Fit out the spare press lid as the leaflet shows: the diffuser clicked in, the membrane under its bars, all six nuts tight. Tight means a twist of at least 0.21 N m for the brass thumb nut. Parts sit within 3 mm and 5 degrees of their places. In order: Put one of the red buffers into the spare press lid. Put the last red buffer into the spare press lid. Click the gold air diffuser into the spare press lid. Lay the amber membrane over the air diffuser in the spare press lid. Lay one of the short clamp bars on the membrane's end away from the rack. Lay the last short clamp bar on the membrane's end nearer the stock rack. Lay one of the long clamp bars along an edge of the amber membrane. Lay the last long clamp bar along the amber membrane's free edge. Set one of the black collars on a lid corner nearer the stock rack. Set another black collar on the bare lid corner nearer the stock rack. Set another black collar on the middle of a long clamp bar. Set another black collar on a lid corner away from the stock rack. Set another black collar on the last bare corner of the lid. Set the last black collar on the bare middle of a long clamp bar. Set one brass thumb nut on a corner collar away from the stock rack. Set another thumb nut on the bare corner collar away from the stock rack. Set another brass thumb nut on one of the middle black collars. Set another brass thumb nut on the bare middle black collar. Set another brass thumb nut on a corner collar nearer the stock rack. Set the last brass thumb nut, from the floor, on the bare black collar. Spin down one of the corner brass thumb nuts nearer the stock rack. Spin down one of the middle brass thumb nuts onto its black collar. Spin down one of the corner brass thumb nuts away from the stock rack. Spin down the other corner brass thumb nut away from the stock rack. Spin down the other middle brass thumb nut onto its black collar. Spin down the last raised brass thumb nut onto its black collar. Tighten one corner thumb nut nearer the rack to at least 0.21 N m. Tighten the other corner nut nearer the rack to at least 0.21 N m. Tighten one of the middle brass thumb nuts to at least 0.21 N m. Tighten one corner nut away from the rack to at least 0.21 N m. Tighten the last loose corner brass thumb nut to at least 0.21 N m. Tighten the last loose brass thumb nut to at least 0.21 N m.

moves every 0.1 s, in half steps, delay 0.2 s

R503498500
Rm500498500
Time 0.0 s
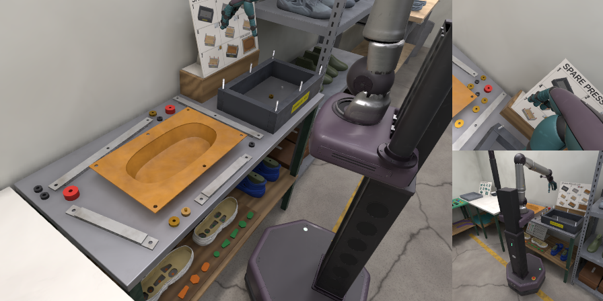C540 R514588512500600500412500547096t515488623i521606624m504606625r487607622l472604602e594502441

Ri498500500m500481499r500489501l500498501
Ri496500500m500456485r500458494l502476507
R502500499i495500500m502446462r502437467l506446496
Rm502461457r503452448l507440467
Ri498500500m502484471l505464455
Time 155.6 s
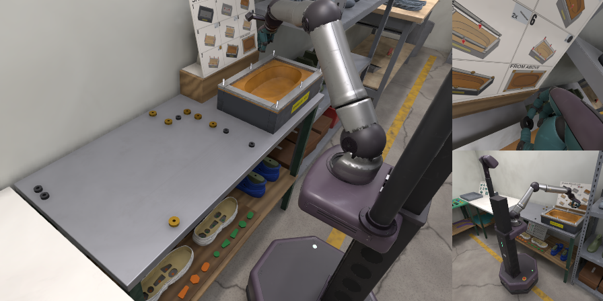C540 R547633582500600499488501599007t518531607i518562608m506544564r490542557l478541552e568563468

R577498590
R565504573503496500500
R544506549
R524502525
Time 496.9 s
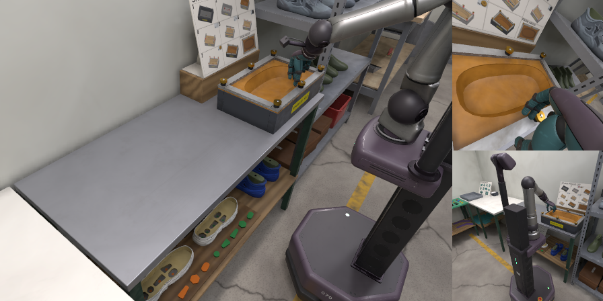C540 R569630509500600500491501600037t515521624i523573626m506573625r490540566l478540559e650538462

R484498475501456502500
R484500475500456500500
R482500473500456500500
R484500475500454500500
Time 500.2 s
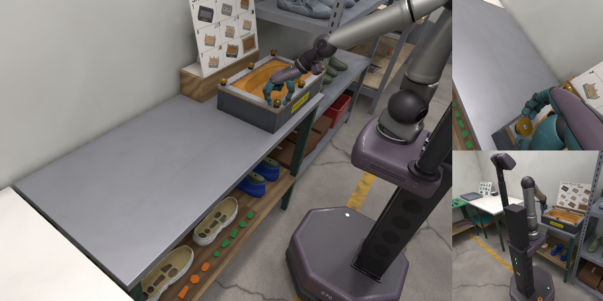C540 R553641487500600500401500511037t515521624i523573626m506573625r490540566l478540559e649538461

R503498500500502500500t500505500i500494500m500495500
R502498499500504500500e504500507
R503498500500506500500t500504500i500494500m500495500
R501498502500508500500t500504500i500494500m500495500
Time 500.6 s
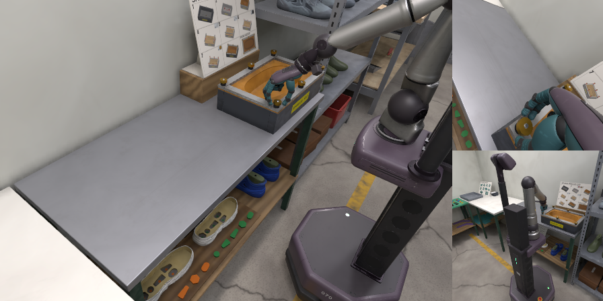C540 R553641487500600500401500511032t515523624i523570626m506571625r490540566l478540559e649538462

R501498502500508500500t500499500i500494500m500495500
R502498499500506500500i500499500m500498500
R503498500500506500500t501512497i499494498m500496498r500500499
R503500500500508500500t503528491i498487495m499489495r500500497l501500498
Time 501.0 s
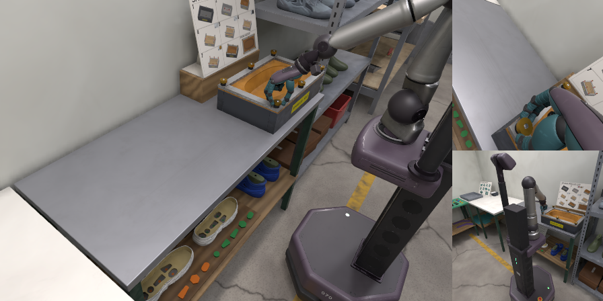C540 R553641487500600500401500515024t515525625i524564626m506565625r490540566l478540559e649538463

R504500502500518500500t504539483i497480492m499482491
R503500500500530500500i497480492m499482491r500500497l501500497
R503498500500540500500t504538483m499481491r500500497
R501498502500546500500r500500497l500500498
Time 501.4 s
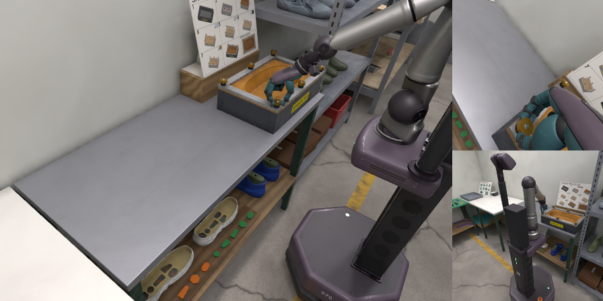C540 R553641487500600500402500521020t515528624i524562625m506564625r490540564l479540558e650538463

R501498502500552500500t505537483r500500497l500500498
R501498502500556500500r500500497l500500498
R501498502501562502500
R501498502501564502500r500501498l500501498
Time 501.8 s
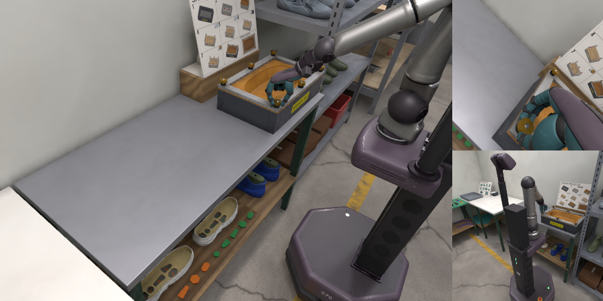C540 R553641487500600500411500545019t514529624i524561625m507565625r490540560l479540555e650538462

R501498502501564502500
R501498502500564500500
R501498502500564500500t506537483r499501499l500501499
R503498500500564500500
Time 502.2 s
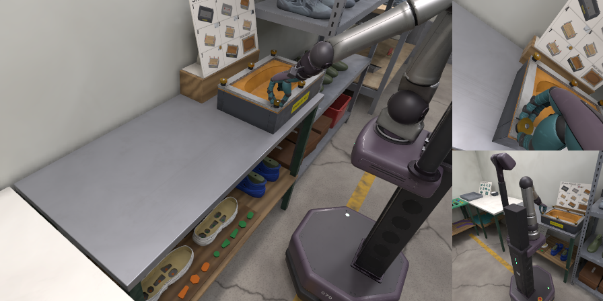C540 R553641487500600500434500575019t514529624i525561625m507565625r490540558l479541552e646539457

R503498500500564500500
R502498499500564500500i496481492r500501499
R502498499500562500500
R502498499498554501500
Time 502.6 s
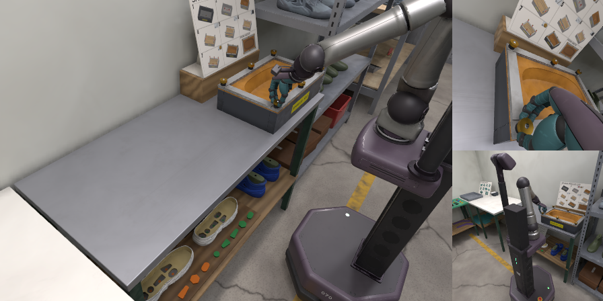C540 R553641487500600500468500595019t515529624i525561625m507565625r490541557l478542551e638541450

R502498499498540501500
R502498499499528498500
R502498499499522498500
R502498499500520500500
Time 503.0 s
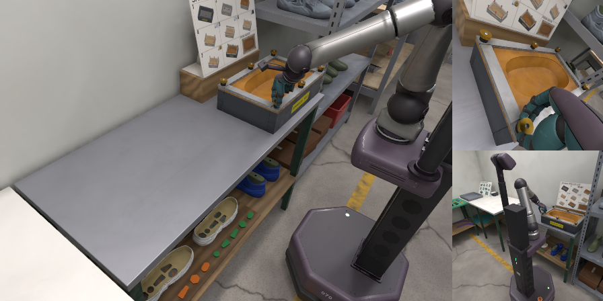C540 R553641487499600500501500600019t514529624i524561625m507565625r490542556l478542551e631544444

R502498499500520500500
R502498499498530501500
R502498499498544501500
R502498499498546501500
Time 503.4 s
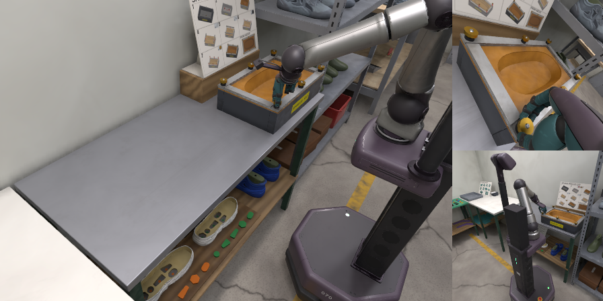C540 R553641487500600501515499599019t514529624i524561625m507565625r490542556l478542551e627545442

R502498499500538500500
R502498499499528498500
R503498497497522500500t509537483m498479490r500501499
R503498497498520501500
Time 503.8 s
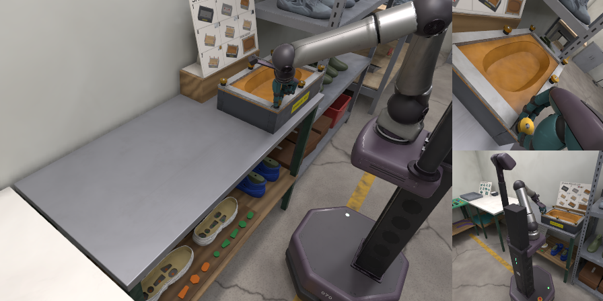C540 R553641487500600501539500592019t513529624i524561625m507566625r490542556l478542551e621549439

R503498497498522501500
R502498499500530500500
R501498502500544500500i495479491m503481491
R503498500498556501500
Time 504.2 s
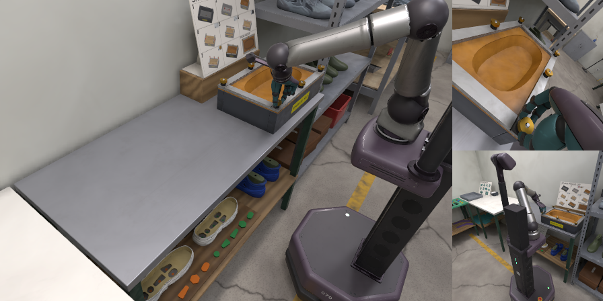C540 R553641487500600500551500586017t513530624i525562625m502564625r490543556l478542551e618551438

R503498500498562501500
R502498499497550500500
R502498499497530500500
Rt513536483
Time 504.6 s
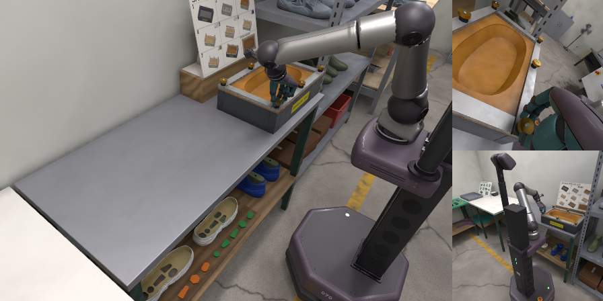C540 R553641487500600501574500567019t511530623i524562625m506565625r490543556l478542551e611555437

Rm499478489
hold
Rt514535484i497480492m500479490
Rt507517495i498490497m501490496
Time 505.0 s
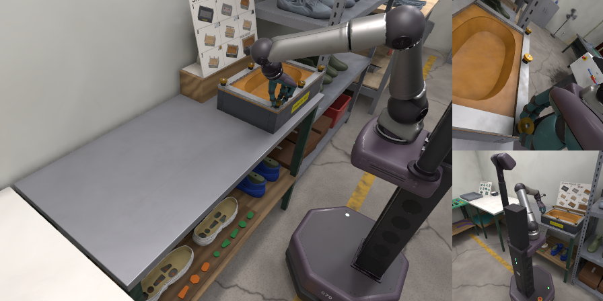C540 R553641487500600500582500557019t510530623i524562625m505566625r490543556l478542551e607557438

Rt499500500i499500500m501500500
R502496499t499498500i499502500m499502500
R502496499t499496500i499504500m500504500
R503494500t502489500i500510500m500509500r500499502l500499501
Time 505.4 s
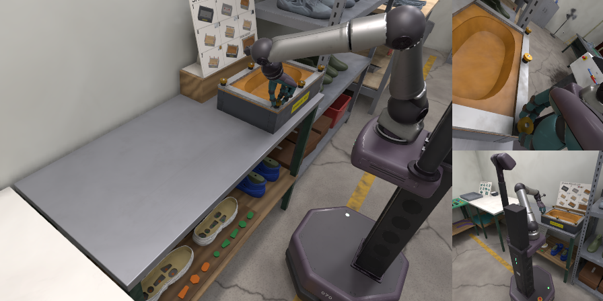C540 R553641487500600500582500557020t511530624i525563626m506566625r490543556l478542551e607557438

R503494500t503491501i499509499m501510500r500499503l501497503
Rt503495501i499507499m501504500r500498507l501498505
Rt503499501i499501500m501498500r500500505l500499503
Rt502500500r500500503l500500502
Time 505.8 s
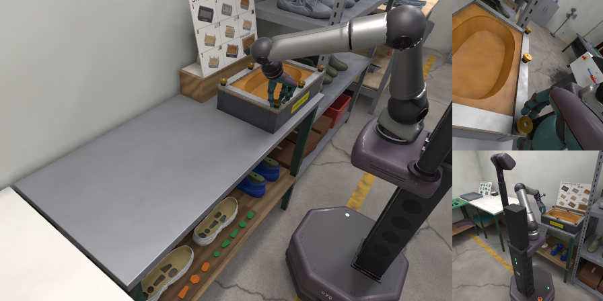C540 R553640487500600500583500556039t512521624i525573626m506576626r490542557l478540553e608556438

Ri500498500r500500502l501499502
Rr500500502l501499502
Rt500501500i500499500m500499500r500499503l500500503
R500486503500496500500i500499500r500500502l500500501
R497466505500490500500r500500502l500501501
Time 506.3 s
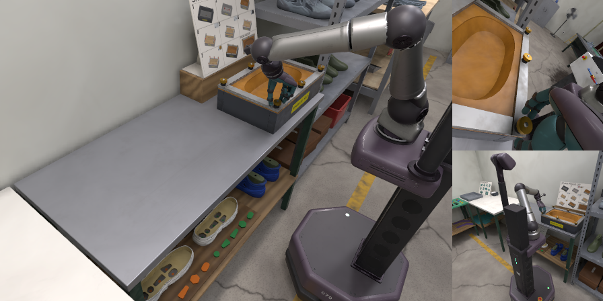C540 R553640487500600500582500557039t515520624i524574625m507574625r490541564l479538558e608556438

R491460511500478500500r500500501
R485472513500466500500
R480486517501458502500
R476492518501454502500
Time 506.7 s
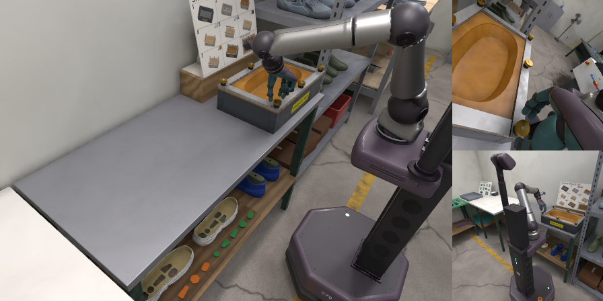C540 R551635488500600500577500563038t515520625i524573625m506573625r490541566l479539559e609555439

R477494519500454500500
R477494519500452500500
R477494519500452500500
R477492519501452502500
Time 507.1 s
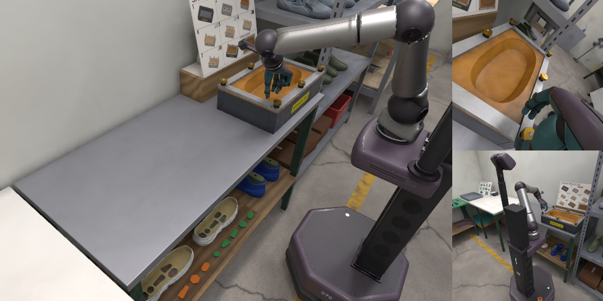C540 R547634491500600499557500582038t515520625i524573625m506573625r490540566l479539559e612553440

R477494519501454502500
R477492519501454502500
R477492519501454502500
R477492519500454500500
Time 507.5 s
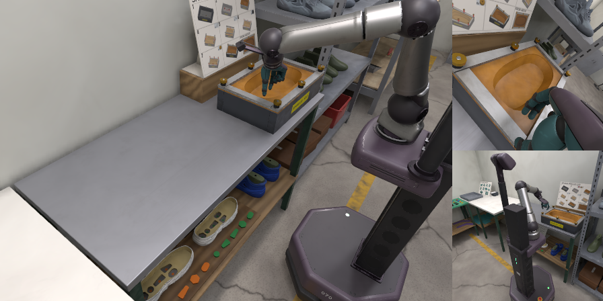C540 R542633495500600500531500595038t515520625i524573625m506573625r490540566l479539559e615551442

R477494519500452500500
R477494519500452500500
R477494519500452503500
R476492521500454503500
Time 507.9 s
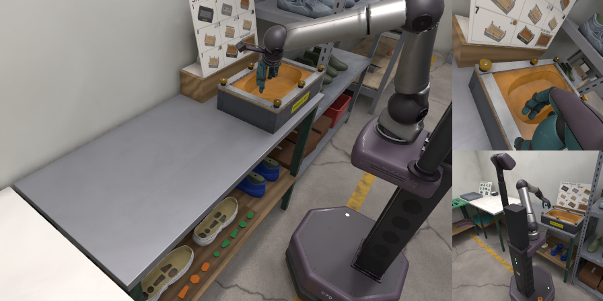C540 R538632498501600500502500600038t515520625i524573625m506573625r490540566l479539559e618548445

R477492519500454503500
R477492519501454502500
R477492519501454502500
R477494519500454500500
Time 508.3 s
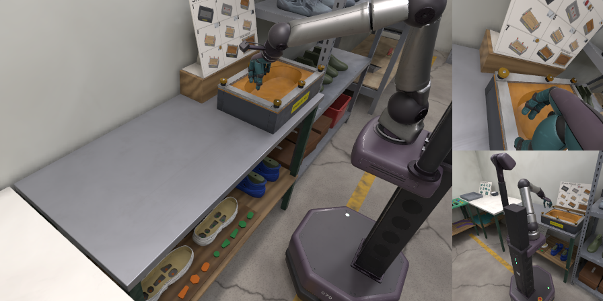C540 R533631502500600500474500596038t515520625i524573625m506573625r490540566l479539559e621546449

R477494519500452500500
R476494521498452501500
R476494521500454503500
R477496522500454503500
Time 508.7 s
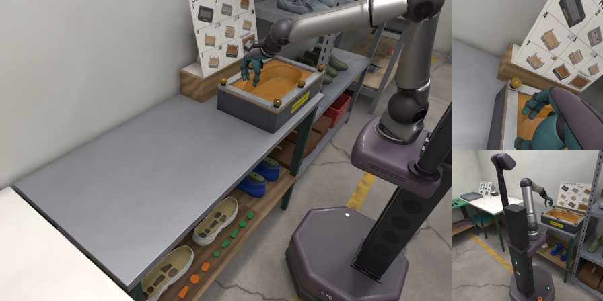C540 R528630505501600500447501585038t515520625i524573625m506573625r490540566l479539559e622545455

R477496519501454502500
R477496519501452502500
R477496519501452502500
R477498522498452501500
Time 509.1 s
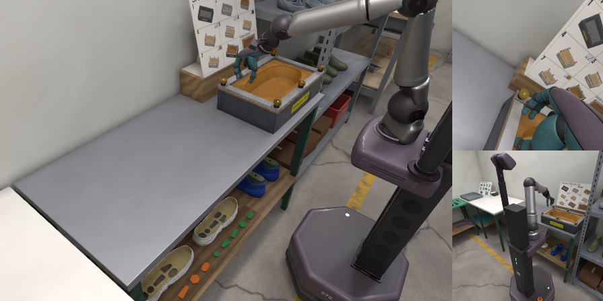C540 R523630509500600500425500566038t515520625i524573625m506573625r490540566l479539559e622544461

R478498521498454501500
R476498521498454501500
R477500519501452502500
R477500519501452502500
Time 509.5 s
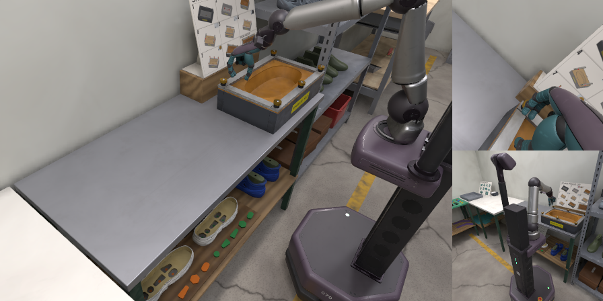C540 R519630512500600500409500542038t515520625i524573625m506573625r490540566l479539559e622545471

R477502519498452501500
R477504519498454501500
R478508521498454501500
R480510520498452501500
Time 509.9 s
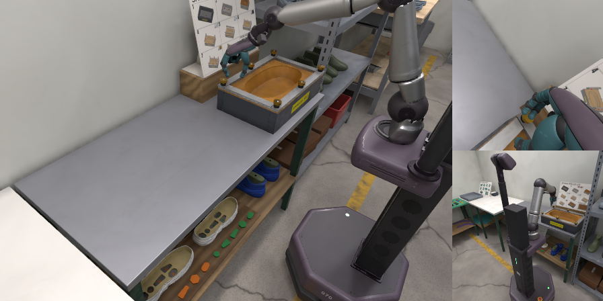C540 R514630515500600500401500514038t515520625i524573625m506573625r490540566l479539559e619547482

R479512518500452500500
R479514518501452502500
R480514517500454500500
R482512518498454501500
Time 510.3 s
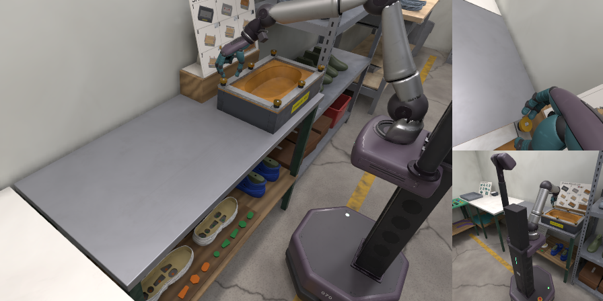C540 R510632519501600500401501485038t515520625i524573625m506573625r490540566l479539559e616553494

R482512516498458501500
R485512516498464501500
R489508509500476500500
R497504505500488500500
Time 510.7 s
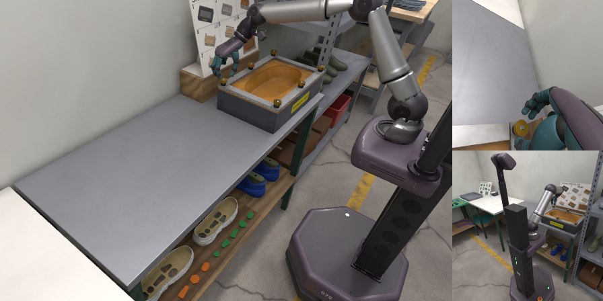C540 R506635522500600500409500459038t515520625i524573625m506573625r490540566l479539559e610561504

hold
hold
hold
R502502499
R502506496
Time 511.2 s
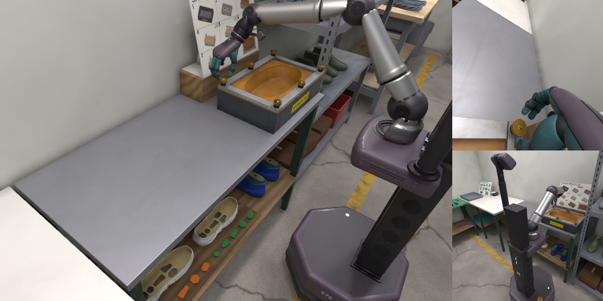C540 R505636523500600500413500452038t515520625i524573625m506573625r490540566l479539559e608565507

R502514496
R502520496
R502520499
R503516500t500505500i500495500m500495500
